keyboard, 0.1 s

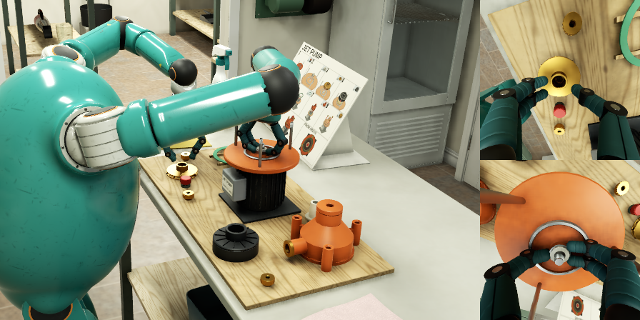R 77 659 1485, 0 100 0, -82 0 58, 21, tips 0 -21 130, 12 17 130, -12 17 130. L -129 744 1648, -1 100 0, 99 1 13, 35, tips 0 26 145, 12 -26 146, -12 -26 146. Base. Camera 813, 2 42 91, 100 -4 0

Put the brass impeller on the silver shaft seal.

R> x15 L> f8 z6
